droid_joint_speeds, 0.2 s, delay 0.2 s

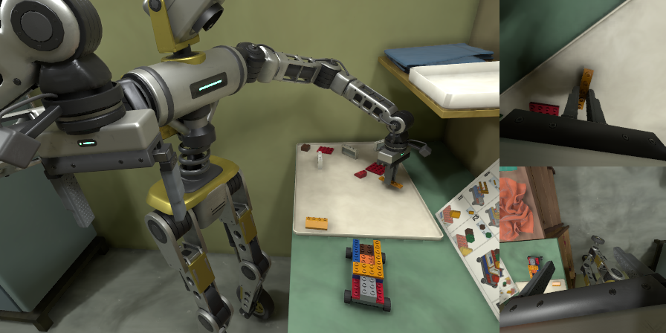R joints 118 83 -84 124 -67 115 -79, 289 -340 400, 0 0 -100, -81 -59 0, 110. L joints 56 62 -81 73 -99 65 -6, 440 443 35, 0 0 -100, -31 -95 0, 14. Torso joints 479. Base. Camera 587 -455 609, -56 66 -51, 80 60 -10

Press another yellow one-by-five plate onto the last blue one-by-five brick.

[0.00, 0.00, 0.00, 0.00, 0.00, 0.00, 0.00, 0.00, 0.09, -0.18, -0.03, 0.50, -0.24, 0.19, 0.21, 1.00, 0.000, 0.000, 0.000, 0.00]
